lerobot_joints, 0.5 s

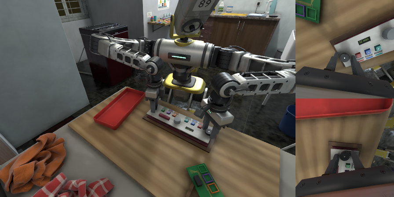R joints 109 22 -101 114 104 -80 170, 346 -33 65, 0 0 -100, -99 -15 0, 39. L joints 102 56 -96 116 98 -91 -168, 393 220 66, -1 0 -100, -74 -67 0, 39. Torso joints 279. Base. Camera 828 184 508, -71 -37 -60, -44 90 -3
{"right_j1.pos": 108.5, "right_j2.pos": 22.3, "right_j3.pos": -100.9, "right_j4.pos": 113.7, "right_j5.pos": 104.4, "right_j6.pos": -79.9, "right_j7.pos": 170.0, "right_grip.pos": 35, "left_j1.pos": 101.8, "left_j2.pos": 55.9, "left_j3.pos": -95.8, "left_j4.pos": 115.5, "left_j5.pos": 97.9, "left_j6.pos": -90.9, "left_j7.pos": -168.5, "left_grip.pos": 35, "t1.pos": 279.4, "forward.pos": 0.0, "left.pos": 0.0, "turn_left.pos": 0.0}

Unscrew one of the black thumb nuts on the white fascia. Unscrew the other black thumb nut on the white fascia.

{"right_j1.pos": 106.3, "right_j2.pos": 22.7, "right_j3.pos": -98.8, "right_j4.pos": 113.7, "right_j5.pos": 103.0, "right_j6.pos": -81.8, "right_j7.pos": 133.1, "right_grip.pos": 14, "left_j1.pos": 103.5, "left_j2.pos": 56.0, "left_j3.pos": -97.9, "left_j4.pos": 115.6, "left_j5.pos": 98.4, "left_j6.pos": -89.8, "left_j7.pos": -131.4, "left_grip.pos": 14, "t1.pos": 279.8, "forward.pos": 0.0, "left.pos": 0.0, "turn_left.pos": 0.0}
